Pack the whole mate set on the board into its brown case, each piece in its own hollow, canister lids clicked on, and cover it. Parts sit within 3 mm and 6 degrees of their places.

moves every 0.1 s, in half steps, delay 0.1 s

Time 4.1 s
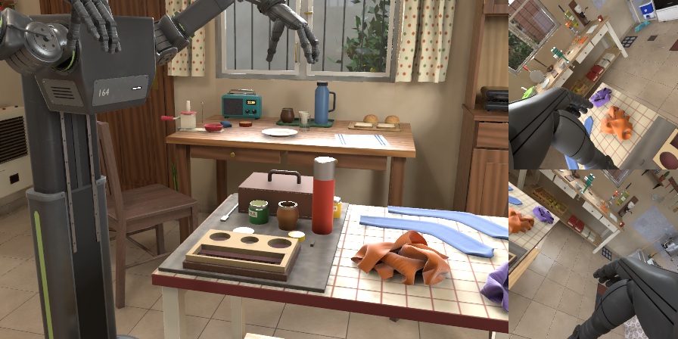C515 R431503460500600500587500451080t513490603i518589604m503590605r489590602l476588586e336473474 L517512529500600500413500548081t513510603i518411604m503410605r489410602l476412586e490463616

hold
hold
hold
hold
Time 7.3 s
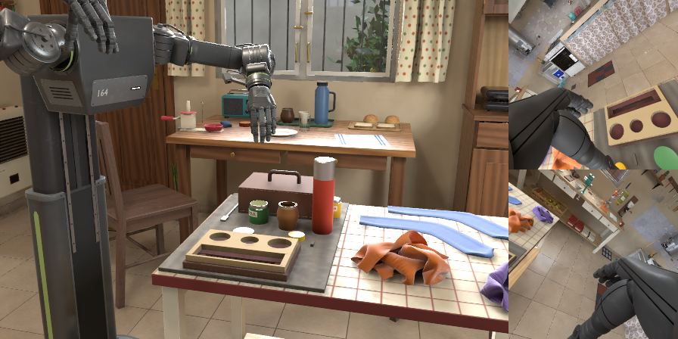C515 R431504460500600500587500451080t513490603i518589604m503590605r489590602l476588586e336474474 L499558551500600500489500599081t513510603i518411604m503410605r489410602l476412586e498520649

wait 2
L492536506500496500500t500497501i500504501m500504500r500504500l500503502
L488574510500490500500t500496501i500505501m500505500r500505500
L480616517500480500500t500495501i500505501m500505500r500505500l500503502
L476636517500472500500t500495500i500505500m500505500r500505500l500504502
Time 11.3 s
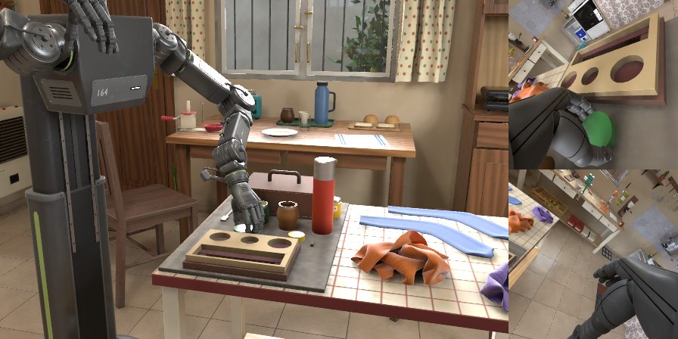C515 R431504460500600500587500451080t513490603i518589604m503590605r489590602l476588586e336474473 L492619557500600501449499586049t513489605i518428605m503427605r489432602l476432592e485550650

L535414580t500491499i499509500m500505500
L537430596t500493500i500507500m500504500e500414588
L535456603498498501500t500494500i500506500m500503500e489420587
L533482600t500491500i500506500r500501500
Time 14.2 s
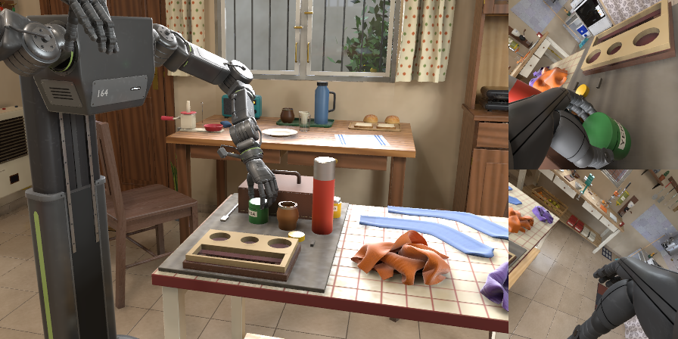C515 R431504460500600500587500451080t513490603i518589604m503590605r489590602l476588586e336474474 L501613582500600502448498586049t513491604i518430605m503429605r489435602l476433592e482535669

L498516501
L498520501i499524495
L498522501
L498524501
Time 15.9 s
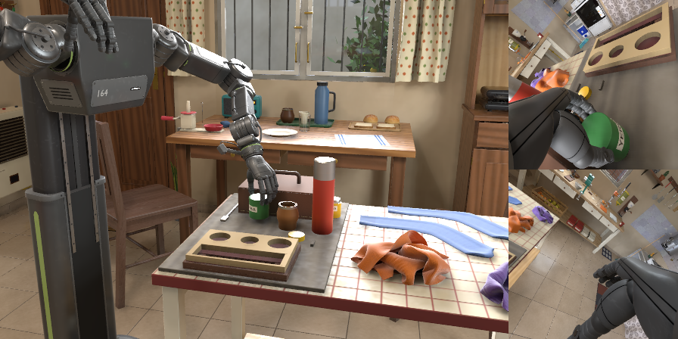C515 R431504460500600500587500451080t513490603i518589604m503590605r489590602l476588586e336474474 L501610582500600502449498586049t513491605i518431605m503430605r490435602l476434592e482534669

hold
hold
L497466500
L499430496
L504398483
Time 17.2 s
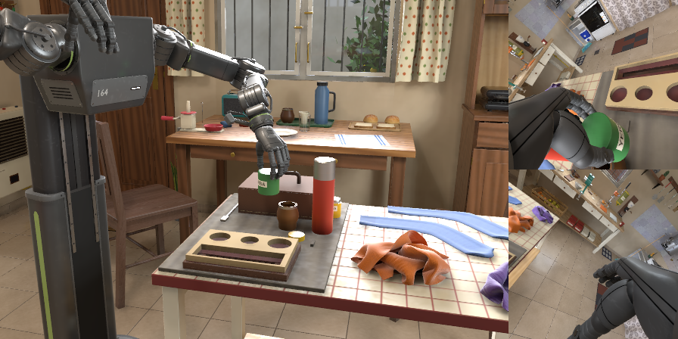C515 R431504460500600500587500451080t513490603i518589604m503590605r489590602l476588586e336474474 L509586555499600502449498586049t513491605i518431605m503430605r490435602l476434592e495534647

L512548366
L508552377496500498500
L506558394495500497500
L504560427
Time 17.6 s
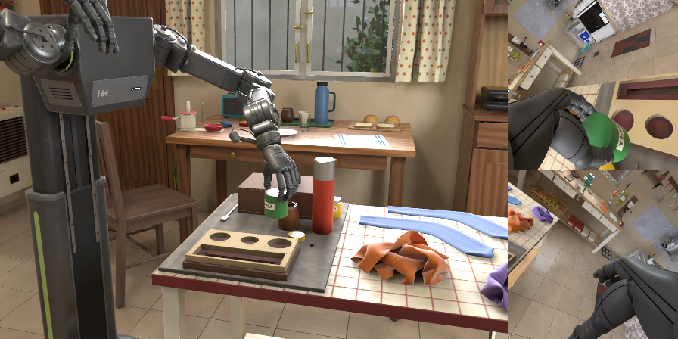C515 R431504459500600500587500451080t513490603i518589604m503590605r489590602l476588586e336474474 L511594533499600501449498586049t513491605i518431605m503430605r490435602l476434592e496542626

L503556459
L502538483
hold
hold
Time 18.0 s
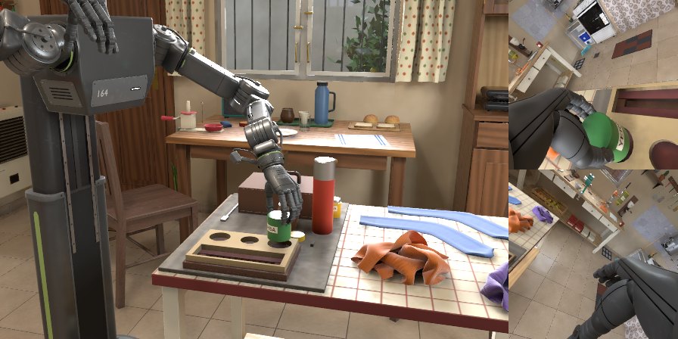C515 R431504459500600500587500451080t513490603i518589604m503590605r489590602l476588586e336474474 L512603525500600500449500586049t513491605i518431605m503430605r490435602l476434592e494546619

hold
L500500503
hold
L500502503498500501500
L501504504497500503500
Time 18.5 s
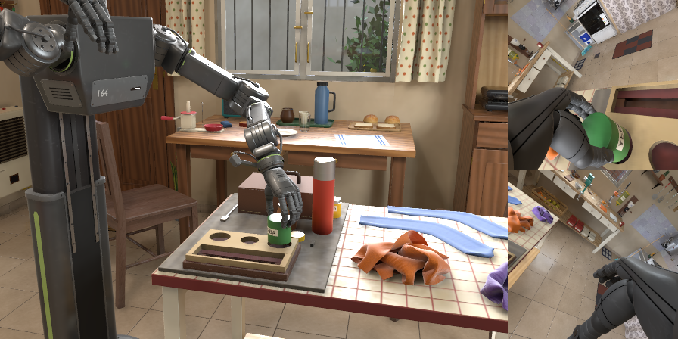C515 R431504459500600500587500451080t513490603i518589604m503590605r489590602l476588586e336474474 L512603525500600500449500586049t513491605i518431605m503430605r490435602l476434592e494546619

L502510506
L501516504
L500522503
L498526501e496504493
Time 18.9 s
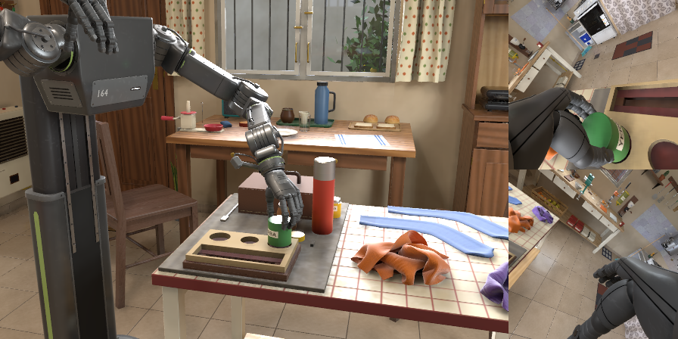C515 R431504460500600500587500451080t513490603i518589604m503590605r489590602l476588586e336474474 L513606525499600498448501586049t513491605i518431605m503430605r490435602l476434592e493547619

L500522503
L500514503
hold
hold
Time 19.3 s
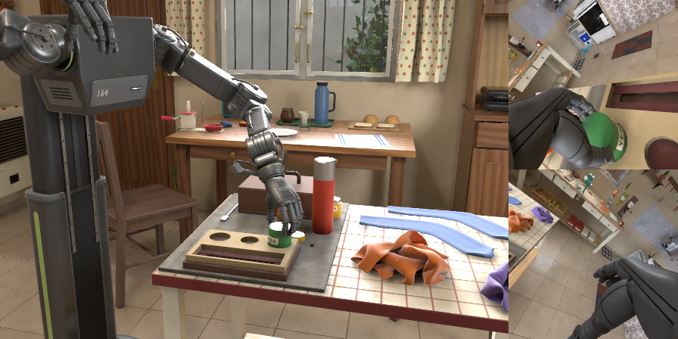C515 R431504460500600500587500451080t513490603i518589604m503590605r489590602l476588586e336474474 L513609525499600498449501586049t513491605i518431605m503430605r490435602l476434592e493547619

hold
Lt503467492i499517497m500509498r500504499
Lt501489499i500506500m500503500r500501500
Lt500501500i500499500m500499500r500499500l500499500
Lt500501500i500499500m500499500r500499500l500498500
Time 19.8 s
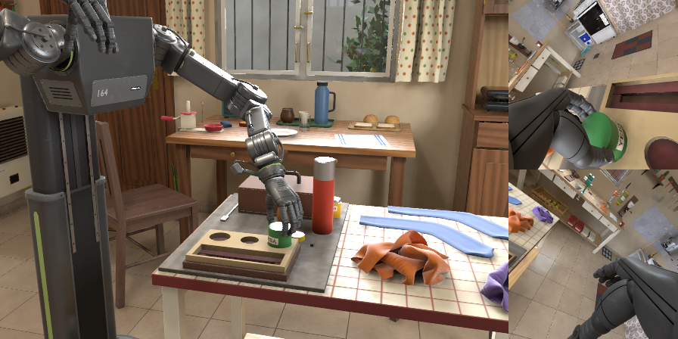C515 R431504460500600500587500451080t513490603i518589604m503590605r489590602l476588586e336474474 L513609525499600498449501586050t513492604i518430605m503429605r489435602l476434592e493547619

Lt500501500i500498500m500498500r500498500l500497500
Lt500501500i500498500m500498500r500497500l500497500
Lt500505499i500495500m500495500r500493500l500493500
Lt500510499i500490500m500490500r500487500l501490499
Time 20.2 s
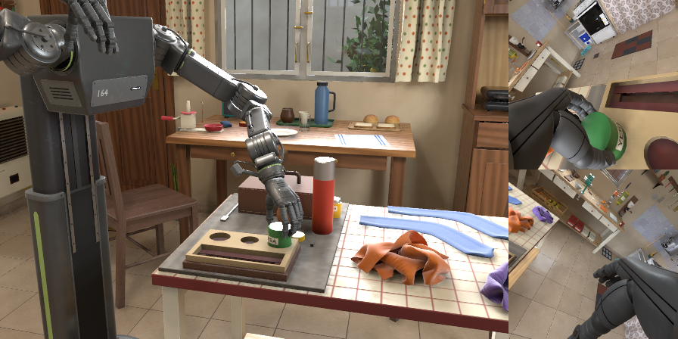C515 R431504459500600500587500451080t513490603i518589604m503590605r489590602l476588586e336474474 L513609525499600498449501586055t513495604i518428605m503427605r489432602l476431592e493547619

Lt500508500i500492500l501491498
Lt500503501i500497500m500496500
L500496503m500501500l500497499
L502480506
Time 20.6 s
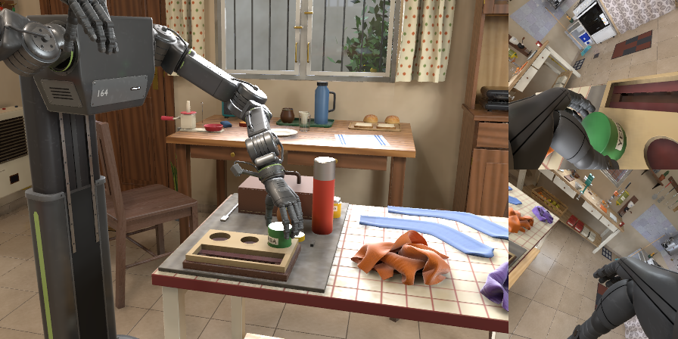C515 R431504460500600500587500451080t513490603i518589604m503590605r489590602l476588586e336474474 L513609525499600498449501586072t513503604i518420605m503418605r489420602l477420590e493547619

L506464513500498500500
L521458535500492500500
L537464558500488500500
L546486578500484500500
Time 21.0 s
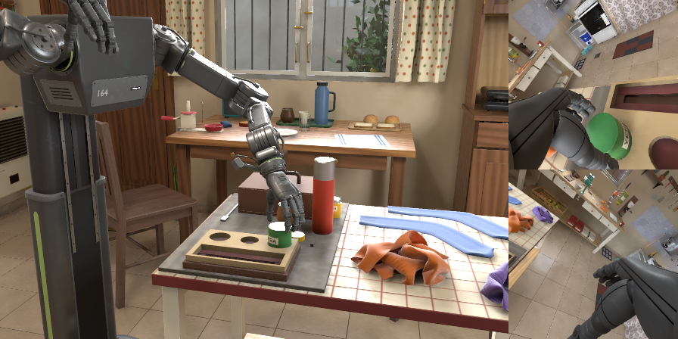C515 R431504459500600500587500451080t513490603i518589604m503590605r489590602l476588586e336474474 L515604528499600499446501584070t513502605i518420605m503420605r489420602l477419589e494545624

L548510593502480499500
L543534597503480500500
L536550592503484500500
L526554569502490499500e489508537
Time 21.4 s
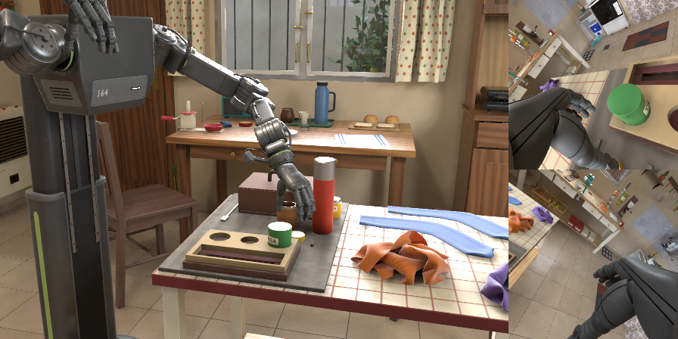C515 R431504460500600500587500451080t513490603i518589604m503590605r489590602l476588586e336474474 L522606543499600499437500578070t513502605i518420605m503420605r489420602l477419589e493545635

L516552544502494499500e490510516
L508536522502496499500e494508502
hold
hold
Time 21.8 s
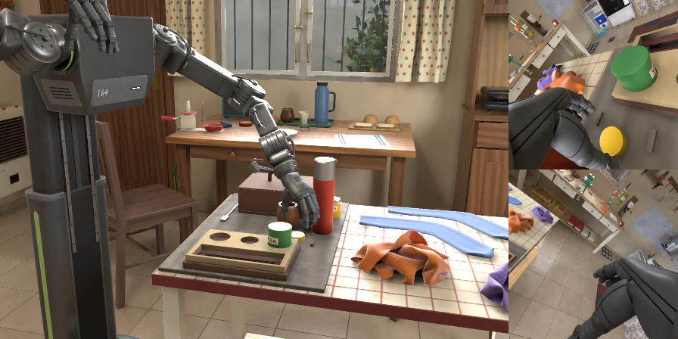C515 R431504460500600500587500451080t513490603i518589604m503590605r489590602l476588586e336474473 L525614550500600500435500576070t513502605i518420605m503420605r489420602l477419589e492546637

hold
hold
L498518501t500496500i499505500m500505500r500505500l500504502
L498538501
L498550501i500505500m500505500r500505500l500504502
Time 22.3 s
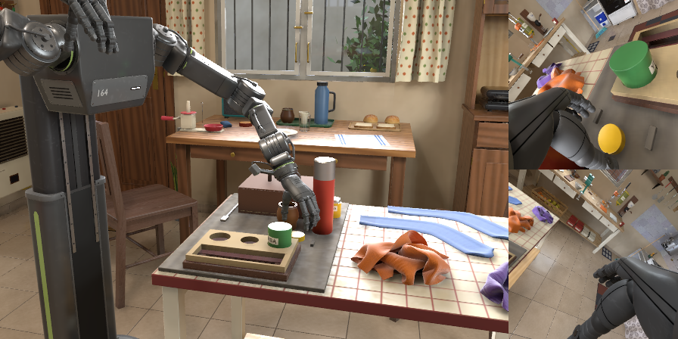C515 R431504460500600500587500451080t513490603i518589604m503590605r489590602l476588586e336474473 L525616550500600500434500575065t513500605i518423605m503422605r489423602l477421590e491547637

L498546501t499497500m500503500
L498530501t499497500
Lt500493500i500504500m500502500
Lt500500499i500501500m500501500
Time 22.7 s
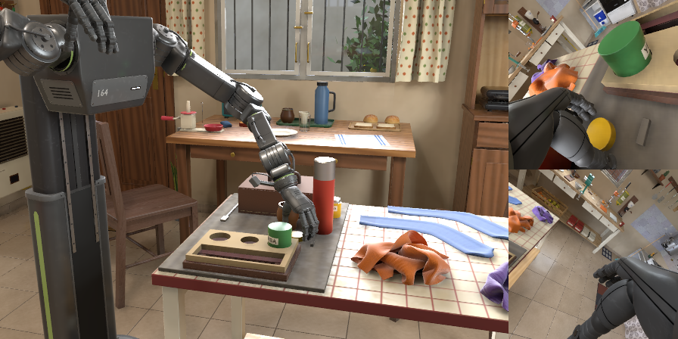C515 R431504460500600500587500451080t513490603i518589604m503590605r489590602l476588586e336474474 L525623550500600500434500576057t513496605i518426605m503426605r489426602l477425592e490550635

Lt500498500i500502500m500501500
Lt500501500i500498500m500499500
hold
Lt500495500i500505500m500506500r500506500l500505500
Lt500489500i500511500m500512500r500511500l500510500
Lt500491500i500504500m500502500r500506500l500504499
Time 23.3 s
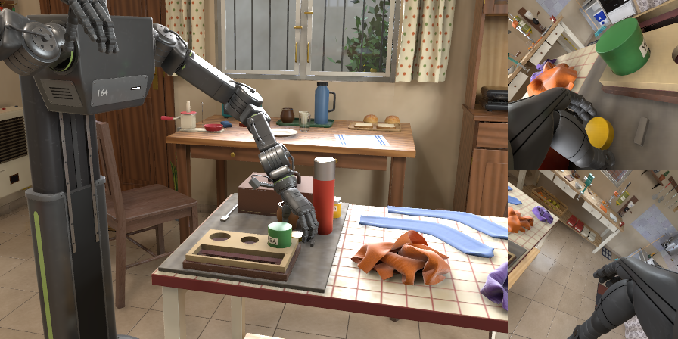C515 R431504460500600500587500451080t513490603i518589604m503590605r489590602l476588586e336474473 L525624550500600500434500575050t513492605i518430605m503430606r489429602l477429593e490550635

Lt500500499i500501500m500501500r500501500l500496498
Lt500502500i500501500m500504500r500503500l500498499
Lt501486498i500510499m500507499l500505500
Lt502470492i499517496m500509497l500506500
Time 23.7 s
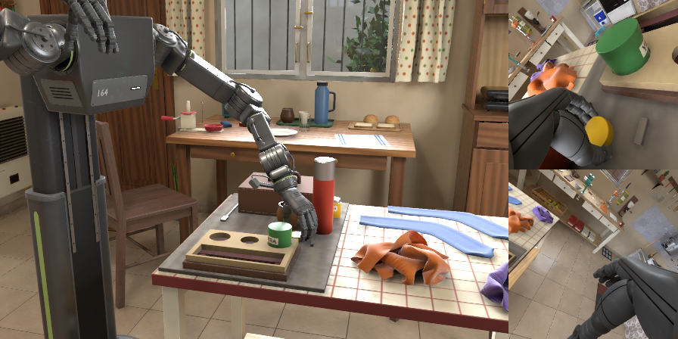C515 R431504460500600500587500451080t513490603i518589604m503590605r489590602l476588586e336474473 L525624550500600500434500575041t513488604i518434606m503435606r489435602l477431592e490550635

Lt503462486i499520494m500511496r500505500l500507500
L498486501t502470490i499517496m501510497
L497462503500502500500t502474492m501512497r500505500l500505500
L488428507500510500500t501482496i500513498m501508499
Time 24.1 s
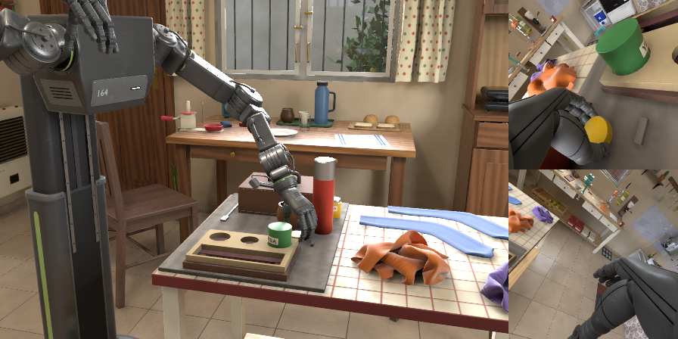C515 R431504460500600500587500451080t513490603i518589604m503590605r489590602l476588586e336474473 L525623550500600500434500575035t513483604i517436605m503435605r489440602l477439592e490550635

L471398516500524500500t500490498i500509499m500506499
L457382536498534501500t500492498i500507499m500505499e522426570
L451380563498540501500t500493499
L460392593498540501500t500493499i499506499
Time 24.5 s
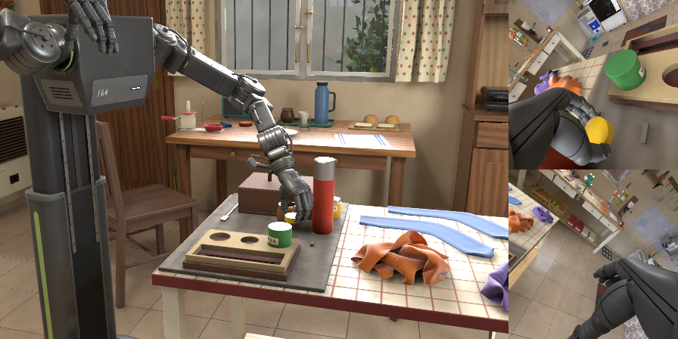C515 R431504460500600500587500451080t513490603i518589604m503590605r489590602l476588586e336474473 L521606554501600500445500584037t513485604i518436605m503435605r489443602l477441592e493539646

L482408616501536502500t501490499i499507499m501505499
L511426630501530502500t501486498i500508499m501505499
L542444633501524502500t501485498i500508499
L574464625500522503500
